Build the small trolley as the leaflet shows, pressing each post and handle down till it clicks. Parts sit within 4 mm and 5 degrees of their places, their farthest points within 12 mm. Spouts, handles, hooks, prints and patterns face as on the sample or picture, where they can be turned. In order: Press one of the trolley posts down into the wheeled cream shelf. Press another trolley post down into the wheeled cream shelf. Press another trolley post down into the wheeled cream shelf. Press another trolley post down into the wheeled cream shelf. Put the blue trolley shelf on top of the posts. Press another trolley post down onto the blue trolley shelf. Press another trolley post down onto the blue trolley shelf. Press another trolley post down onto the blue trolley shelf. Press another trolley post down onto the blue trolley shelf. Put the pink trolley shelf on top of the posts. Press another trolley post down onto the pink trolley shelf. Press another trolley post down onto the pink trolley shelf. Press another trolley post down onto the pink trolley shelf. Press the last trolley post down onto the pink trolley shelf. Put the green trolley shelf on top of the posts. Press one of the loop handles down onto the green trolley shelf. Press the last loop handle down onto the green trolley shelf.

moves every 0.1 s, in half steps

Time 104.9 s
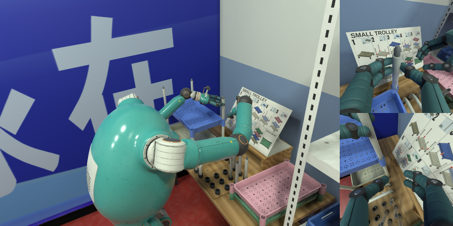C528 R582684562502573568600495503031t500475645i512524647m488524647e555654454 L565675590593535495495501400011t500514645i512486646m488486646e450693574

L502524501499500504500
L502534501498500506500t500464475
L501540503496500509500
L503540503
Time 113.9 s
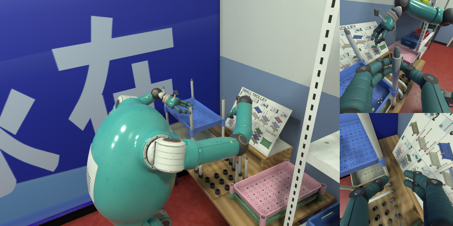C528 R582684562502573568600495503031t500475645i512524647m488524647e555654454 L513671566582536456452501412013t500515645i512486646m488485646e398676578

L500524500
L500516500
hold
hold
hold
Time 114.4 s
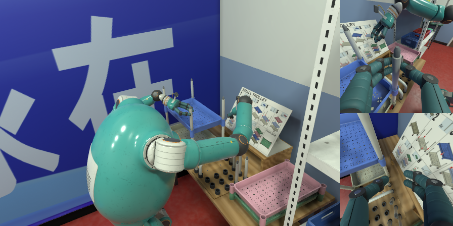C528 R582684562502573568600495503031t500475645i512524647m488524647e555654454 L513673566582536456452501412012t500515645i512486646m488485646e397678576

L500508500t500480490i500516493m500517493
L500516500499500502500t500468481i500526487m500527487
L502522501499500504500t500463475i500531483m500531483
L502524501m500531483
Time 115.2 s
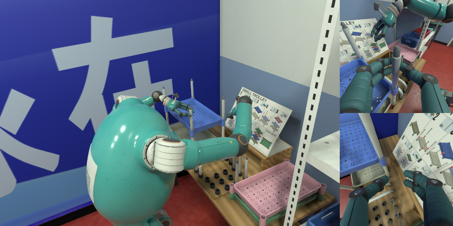C528 R582684562502573568600495503031t500475645i512524647m488524647e554654454 L514675566582536456453500412010t500513644i512486646m488486646e398678576

hold
hold
R509502493500502500500 L499512502501500503500t500472483i500524488m500524488
R515508484503504499500 L497502501502500501500t500490496i500509497m500509497
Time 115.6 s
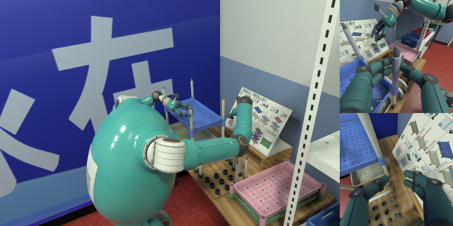C528 R583684561502573568600495502031t500475645i512524647m488524647e555654453 L513675566582536456453501412011t500514644i512486646m488485646e397678576

R517510479503506499500 Lt500501500i500499500m500499500
R517508479503506499500 L500502500t500502500i500498500m500498500
R518512475503506499500 Lt500502500i500497500m500497500
R519516473503508499500 Lt500503500i500497500m500496500
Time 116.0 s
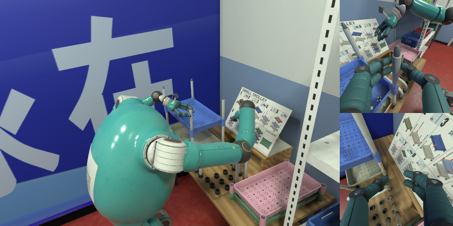C528 R587687556506571570600494497031t500475645i512524647m488524647e556658447 L513675566582536456453501412017t500517644i512483646m488483646e397678576

R512510479 Lt500509500i500492500m500492500
Lt500510501
R500502500 Lt500506501i500494500
hold
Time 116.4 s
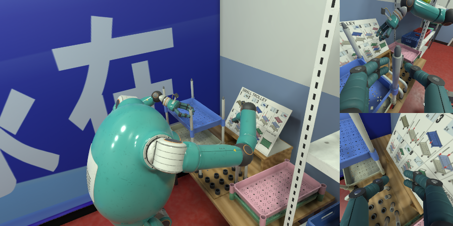C528 R588687554508571570600494496031t500475645i512524647m488524647e557660444 L513675566582536456453501412033t500526645i512476646m488476646e397678576

R503502499 L497498503i500501500
R510508485500504500500 L478492513t500496499i500504499m500503500
R520516471503508499500 L457480522t500499500i500501500m500501500
R523520464503510499500 L449454525t500494498i500504499m500504499
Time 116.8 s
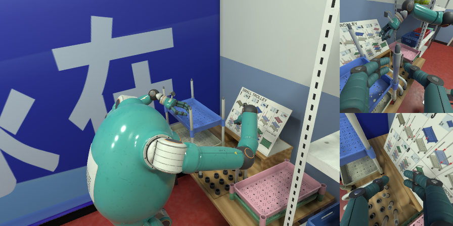C528 R591689550511570570599493492031t500475645i512524647m488524647e557661441 L507672569582536456453501412030t500524645i512478646m488477646e394677574

R524520460503512499500 L454426523498502499500t500501501i500498501m500499501
R526520461503512499500 L480406512494506500500m500499501
R526522461503512499500 L510400495489510500500
R525522463503512497500 L537402482482518502500i500499500e557450569
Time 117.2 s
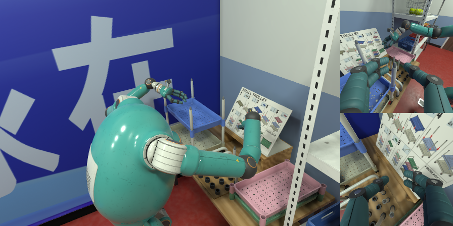C528 R596694542518569570598492483031t500475645i512524647m488524647e558666433 L505651570580533450448496414031t500525646i512476647m488476647e395670581

R526522461503512499500 L553412474473522502500e574450570
R525520463503512499500 L564420467471522504500
R526522461501514498500e501512466 L573428462469518507500
R524522462501514498500e501512466 L580436456472514511500
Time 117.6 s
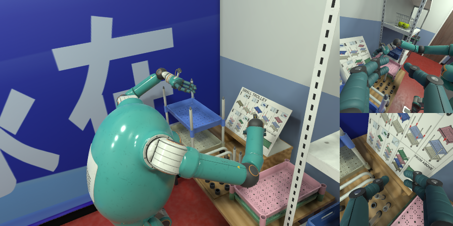C528 R602698533526568569596491473031t500475645i512524647m488524647e557669426 L520634562570524432437476427031t500525646i512476647m488476647e412659595

R524520462501514498500 L583444453473510513500
R524522462503514499500 L586454450474506518500
R526520461503514497500 L590462447477502521500
R524522462501514498500 L595474445480498524500
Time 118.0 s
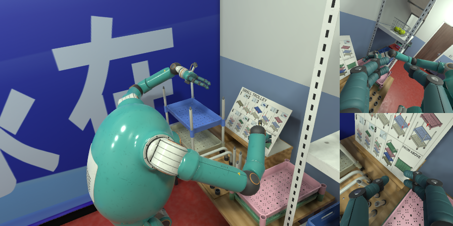C528 R607702525534566567592490463031t500475645i512524647m488524647e556673419 L538625551563520425438455436031t500525646i512476647m488476647e432647602

R524520462501514498500 L595482443481496527500
R524520460501514498500 L596488441482494529500
R524520460501514498500 L597494439484492530500
R524518462503514499500 L597500439488488532500
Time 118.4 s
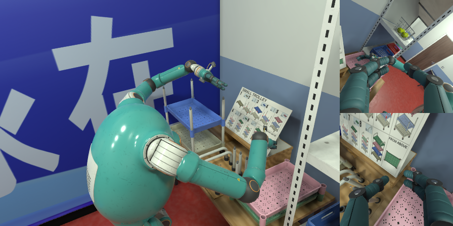C528 R613706517541565564588489454031t500475645i512524647m488524647e555676414 L559622538561524425453435441031t500525646i512476647m488476647e455639602

R522518459501514498500 L597506439489486534500
R523516458501516498500 L595514438492486536500
R522516459500516500500e494506476 L596524437494484536500
R522516459500516500500 L593532438498482533500
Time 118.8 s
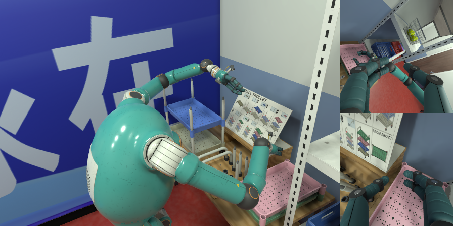C528 R618710508549564559582489444031t500475645i512524647m488524647e553679409 L579626526561536429478422441031t500525646i512476647m488476647e476631596

R525514458501516498500 L589540438502482533500
R523514458501516498500 L583552442507480531500
R522512459500516500500 L576566444512480529500
R521512459500516500500 L565580450521478523500
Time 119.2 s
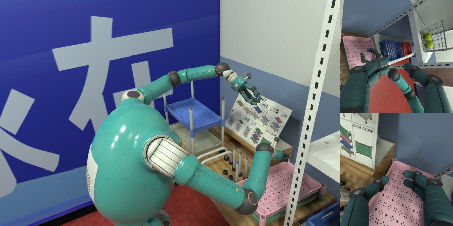C528 R623713499556564553575489434031t500475645i512524647m488524647e551681405 L596638514560553441504424435031t500525646i512476647m488476647e494625584

R521512457500516500500 L554590457527478519500
R521510457500516500500 L539594466531480514500
R523510458500516500500e496502483 L526596472532482511500
R523510458500516500500 L517596479536482508500
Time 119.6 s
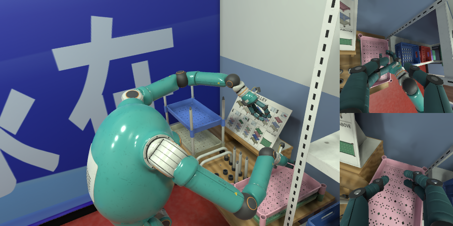C528 R628715489562564546567489426031t500475645i512524647m488524647e549682401 L604658507561570463521441422031t500525646i512476647m488476647e505622572

R521510457500516500500 L511594483537484504500
R521510457500518500500 L505592487538486502500
R521508457498518499500 L497594490536488501500
R520506461497516501500 L494592493537488499500
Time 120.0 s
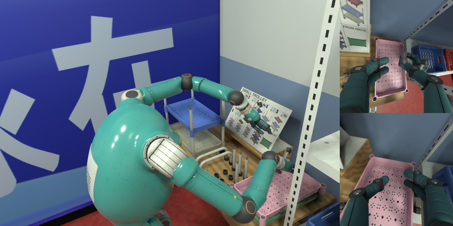C528 R632717479567564538557489418031t500475645i512524647m488524647e547684399 L604678505562578490530465411031t500525646i512476647m488476647e512623563

R516506463499514502500 L493592495539490500500
R515504467500512500500 L491590496539490498500
R513504473500510500500 L486592499537490498500e524530445
R511502477500510500500e500496494 L483592500537492498500
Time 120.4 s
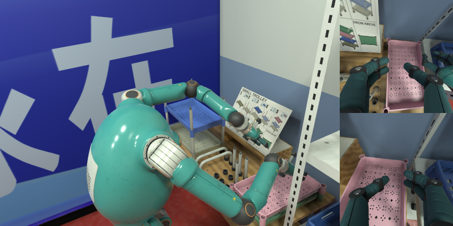C528 R635718473569565532550489414031t500475645i512524647m488524647e546684397 L602698505563576516536490407031t500525646i512476647m488476647e517629551

R511504477500510500500 L485590500537492498500
R511502477500508500500 L483584500536494497500
R511504477499508502500 L482578502531494497500
R512502475498510499500 L486558503523496496500
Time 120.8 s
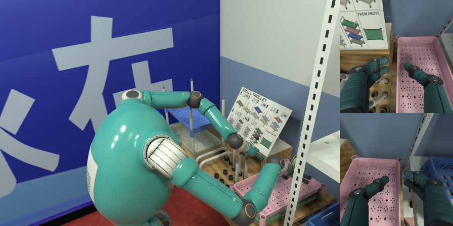C528 R638718467571565527544489411031t500475645i512524647m488524647e546684396 L598715506564568537540512409031t500525646i512476647m488476647e520639538

R511502478498510499500 L491538501516498498500
R505502487 L496520500
R502500494
hold
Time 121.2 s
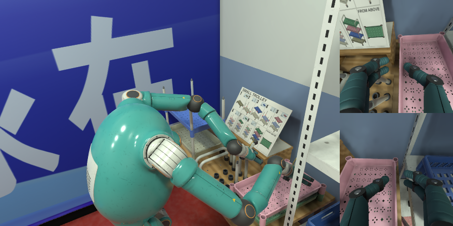C528 R639719465572565524541489409031t500475645i512524647m488524647e546684396 L597719506564565540540516410031t500525646i512476647m488476647e520643534

hold
hold
R500522500 L498524499
R498548499 L499550497
R499572497501502503500 L497574497
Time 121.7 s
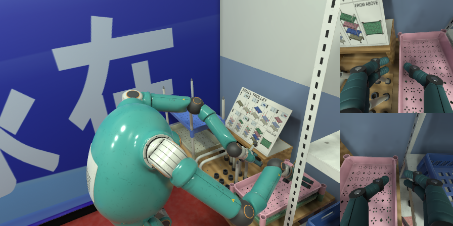C528 R639724465572565524541489409031t500475645i512524647m488524647e545686397 L597724506564566540540516410031t500525646i512476647m488476647e520647533

R499578497e487518516 L500580496
R499582497e487518516 L498584495
R499576497t500503500i500497500m500497500e488518521 L500578496t500497500i500503500m500503500
R499568497t500508498i500494498m500493498e489514523 L499570497t500492498i500506499m500506499
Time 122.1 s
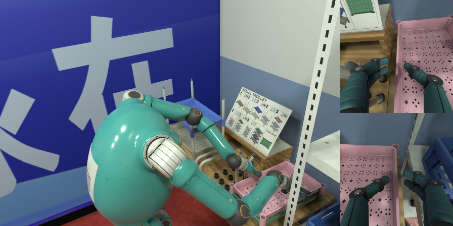C528 R639741464571566524540490409030t500476645i512523647m488523647e542690401 L597741505564566540540516410030t500524646i512477647m488477647e516660525

R498558499t500502500i500497500m500497500e491510522 L500560500t500496500i500503500m500503500e483538455
R497548501t500505499i500496499m500495499e494508521 L500552500t500493498i500505499m500506499e485530457
R500538500t500515494i500488496m500488496e497506518 L501540498t500484494i500512496m500513496
R500522500t500503501i500497501m500496501e499502513 L500524500t500496500i500504500m500504500
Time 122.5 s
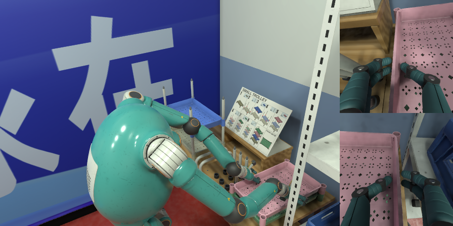C528 R639751464572566524540490409014t500485643i512516645m488515645e541691405 L596753505564566540540516410012t500514643i512484645m488485645e512667517

R500510500t500500503i500499502m500499502 L500510500t500500502i500499501m500502501
Rt500492503i500506502m500500502 Lt500508503i500496501m500500502
R500502500m500496500 Li500497501m500503501
Rt500497500m500495500 Lm500504501
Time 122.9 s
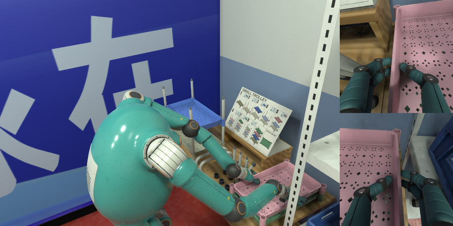C528 R639753464572566524540490409016t500482645i512518647m488512646e540691406 L596754505564566540540516410015t500517645i512482646m488488647e511668515

Rm500495500 Lm500505500
Rm500495500 Lm500506500
Rm500495500 Lt500499500i500501500m500504499
Rt500508497i500494498m500495497 Lt500483493i500514495m500513494
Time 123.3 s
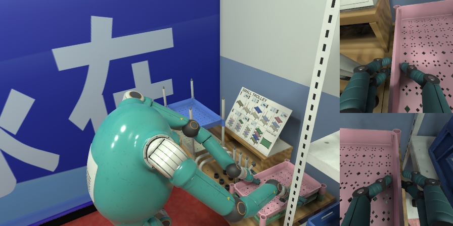C528 R639753464572566524540490409016t500481645i512520647m488507647e540691406 L596754505564566540540516410014t500518645i512481647m488493647e511668515

Rt500524489i500481493m500483491 Lt500469482i500526488m500523486
Rt500535478i500471486m500473483 Lt500465476i500530484m500529481
Rt500530479i500474487m500471482 Lt500470479i500526486
Rt500526484i500478490m500473484 Lt500470479i500526486m500529481
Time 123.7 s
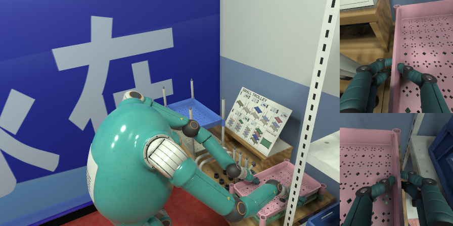C528 R639753464572566524540490409000t500491641i512511644m488505645e540691406 L596754505564566540540516410000t500509641i512489644m488496645e511668515

Rt500523487i500481492m500475486 Lt500470480
R499498502t500526483i500478489m500473483
Rt500530480i500475487m500470481
Rm500470480
R499498502i500475486m500469480
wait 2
R499486502 L500486500
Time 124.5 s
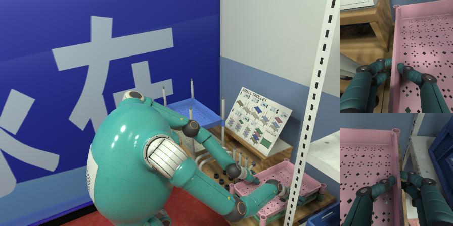C528 R639752464572566524540490409000t500492642i512511644m488505645e541691406 L596754505564566540540516410000t500509642i512488644m488496645e511668515

R497468501 L498468499
R496450499500502500500 L498448499
R491438496 L496436499500502500500
R483424493500504500500e501492460 L489424500502506501500
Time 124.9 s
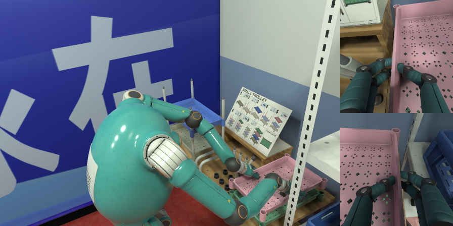C528 R638741464572566523538490408000t500492642i512511644m488505646e540691402 L596742505564565540540516410000t500509642i512488644m488496645e516660523

R476416490500504500500 L484416498500506500500
R469412490500506500500 L479412498500506500500
R468410489500508500500 L477410499500508500500
R465410491500508500500e503488471 L476408501501508503500
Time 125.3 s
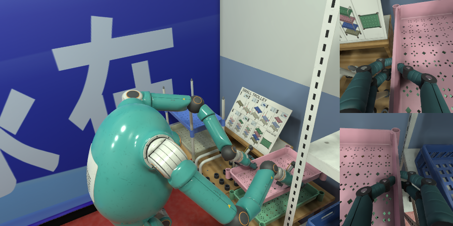C528 R631722461573566519534490406000t500492642i512511644m488505646e540690394 L591724505567565536535516408000t500509642i512488644m488496645e520644534

R465410491500506500500e508484473 L476408501501508503500
R467408491500506500500e510484480 L475408499500508500500
R468410494500506500500e513484490 L474408501500506500500
R470408499500504500500e519480497 L474406505
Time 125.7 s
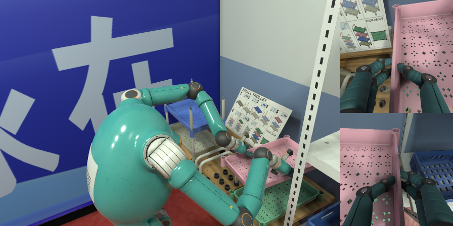C528 R624703460574565516530490405000t500492642i512511644m488505646e542686390 L586705505568565533531516406000t500509642i512488644m488496645e520628543

R473408502e525476503 L476408508502502501500
R474408505500502500500e527474508 L476408508502502501500
R476406506e530470516 L475406509
R480408513500498500500e534466522 L473408513499498502500
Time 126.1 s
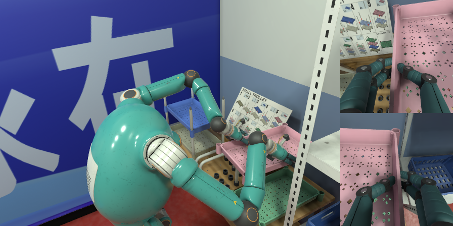C528 R618684461574565516529490405000t500491642i512511644m488505645e547681391 L581685507568565533530516406000t500509642i512488644m488496645e517613549

R485410522497496501500e538462530 L474412518499496502500
R489410528498494499500e539460537 L475412520502494501500
R491410533500492500500e538456539 L474412522502490501500
R500418545500486500500 L475420527502486501500
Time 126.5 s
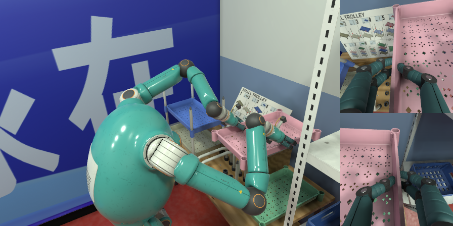C528 R615665468573566520535489407000t500491642i512511644m488505645e555673398 L576666511566566537535516408000t500509642i512488644m488496645e512601554

R509418559500480500500 L479422532500482500500
R517430571500478500500 L481430538500476500500
R521436579500474500500t500529481i500475486m500469479 L482436540500474500500
R526444587500472500500 L487446540502472501500
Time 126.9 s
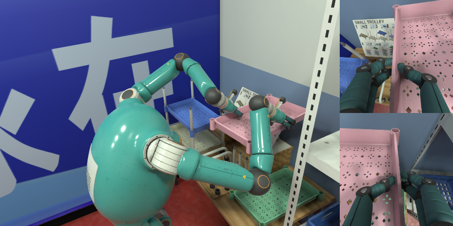C528 R618650484568566532551489414000t500491642i512511644m488504645e562663410 L572652519559566548551516415000t500509642i512489644m488496645e507592556

R529454591500470500500 L491454539502470501500
R530468583500472500500 L495468535500474500500
R527482569501476498500e509468538 L500482528500478500500
R524490559501480498500e505474530 L502490522502480501500
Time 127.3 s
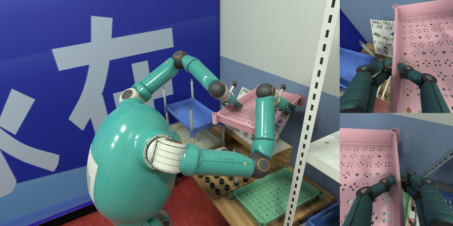C528 R623644501561566544566489426000t500491642i512511644m488504645e565654421 L571646527548566558566516427000t500509642i512489644m488496645e506589556

R523492556501482498500 L503492520502482501500
R522494554500482500500 L503492520500484500500
R521496556500482500500 L503494520500482500500
R521494556501482498500 L505496519500482500500e503494488
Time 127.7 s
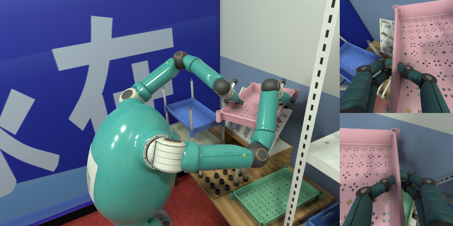C528 R627643513554566552576489435000t500491642i512511644m488504645e565649429 L572644531540566564576516437000t500509642i512489644m488496645e507589554

R521494551501484498500 L505496519502484501500e501488486
R514496531500490500500
L499500502
L500498500500500500500
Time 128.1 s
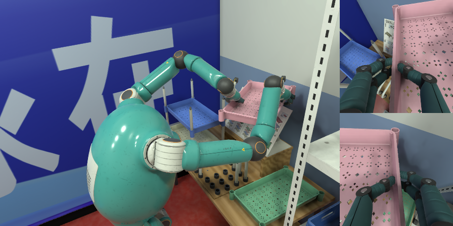C528 R629642519551566556580489440000t500491642i512511644m488504645e565645434 L572644534536565567579516441000t500509642i512489644m488496645e507588553

Lt500471480i500527485m500529480
hold
hold
B500499505
Rm500468478 B501497513
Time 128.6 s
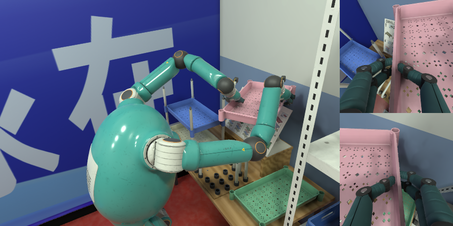C528 R629642520550566556580489441000t500491642i512511644m488504645e565645435 L572644534535566567580516442000t500509642i512489644m488496645e506588553

B501494523
B501492531
B501490540
B502488548
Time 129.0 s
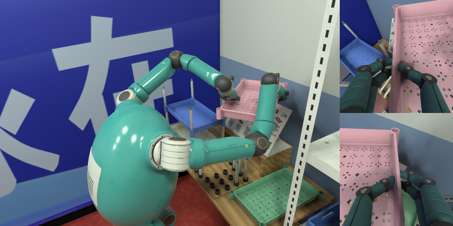C528 R625642532545566560585489448000t500491642i512511644m488504645e569645442 L567644542529566570585516449000t500509642i512489644m488496645e500588555

B502486556
B502485563
B503483569
B503482574
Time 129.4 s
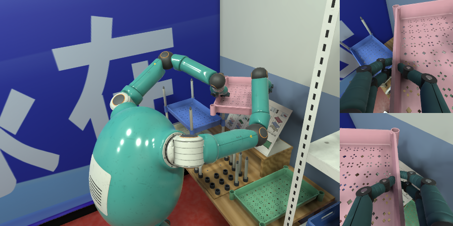C528 R613642557534566567593489464000t500491642i512510644m488504645e575645459 L554644556516566574592516465000t500509642i512489644m488496645e486588557

B503481577
B503480580
B504480582
B504480582
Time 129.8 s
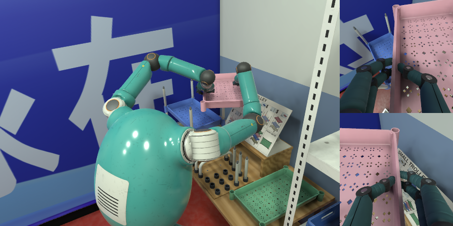C528 R591642586517566573599489487000t500491642i512510644m488504645e577645481 L534644571499566576598516488000t500509642i512489644m488496645e468588555

B504480582
B503480581
B503481579
B503482575
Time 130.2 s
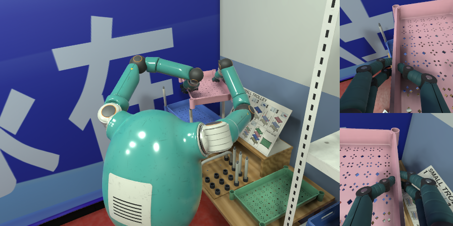C528 R562642609499566575599489511000t500491642i512510644m488504645e574645504 L511644581480566573598516512000t500509642i512489644m488496645e450588550

B503483570
B503484564
B502486558
B502487551
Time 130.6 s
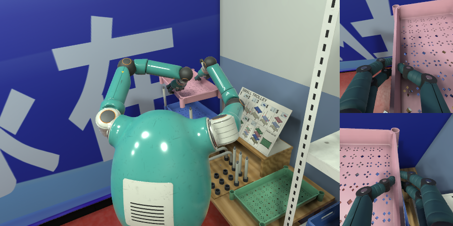C528 R535642622484566573595489530000t500491642i512510644m488504645e567645521 L491644585467566568594516531000t500509642i512489644m488496645e437588542

B501489543
Lt500471481 B501492534
B501494526
B501496516
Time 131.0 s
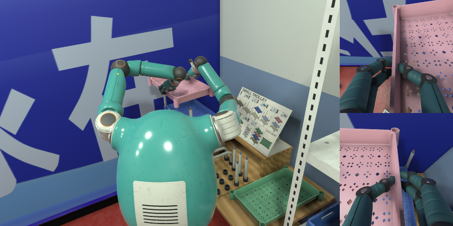C528 R519642627476566571591489540000t500491642i512510644m488504645e562645530 L479644585459566564590516541000t500509642i512489644m488496645e430588537

Rt500528482i500475486m500468477 B500498507
hold
hold
hold
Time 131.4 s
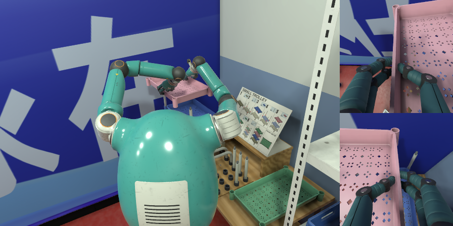C528 R518642628475566571590489541000t500491642i512510644m488504645e562645531 L478644585459566563589516542000t500509642i512489644m488496645e430588536

hold
R521504512 L517500511
R542506523500502500500 L537502521
R558510533 L550506531498502499500
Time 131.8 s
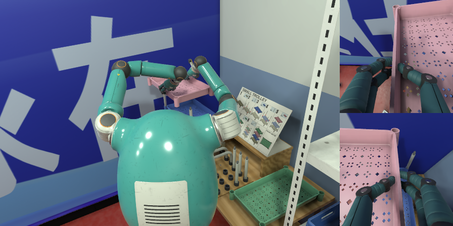C528 R521643630475566571591489541000t500491642i512510644m488504645e563645531 L481644587459566563589516542000t500509642i512489644m488496645e434589537

R563512537500502500500 L556508537498504499500
R564512538500504500500 L557510540
R564512538 L556512539499504502500
R558518533500504500500 L551518535
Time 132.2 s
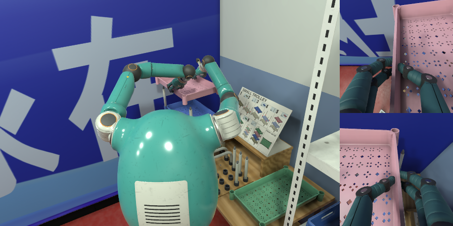C528 R534645637476566571591490540000t500491642i512510644m488504645e564641531 L493646596460566563590516540000t500509642i512489644m488496645e446595537

R547526527 L540524529
R529534518 L524532516500502500500
R513536510 L509534506
R506536502 L502534501
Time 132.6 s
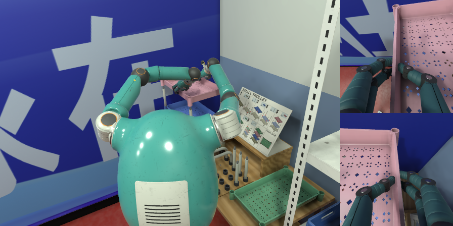C528 R540652641477566571592491539000t500491642i512510644m488504645e565642531 L499653600460566563590517540000t500509642i512489644m488496645e453601536

R504532501 L500532500
R502530501 L498530499
R501532498 L497528497
R500518500 L497516497
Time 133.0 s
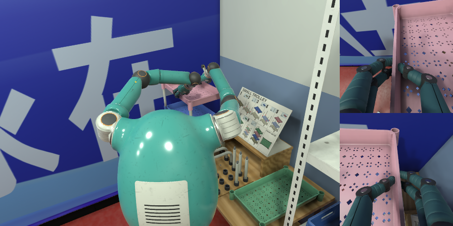C528 R541658641477566571592490539000t500491642i512510644m488504645e565646530 L500659600460566563590516539000t500509642i512489644m488497645e454604537

hold
hold
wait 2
R502504501t500515492i500487494m500482490 L498500499t500484492i500514494m500516491
R502500501t500499500i500499500m500499500 L498494499t500499500i500501500m500501500
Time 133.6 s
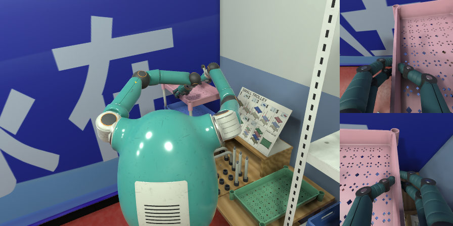C528 R541658641477566572592490539000t500490642i512510644m488504645e565646530 L500659600460566563590516539001t500510642i512489645m488496645e454604537

R500500500t500499500i500501500m500501500 Lt500501500i500499500m500499500
Rt500498500i500503500m500503500 Lt500502500i500498500m500497500
Rt500498500i500504500m500503500 L498496499t500502499i500497499m500497499
R500500500t500491501i500509501m500513500 Lt500508500i500491500m500487500
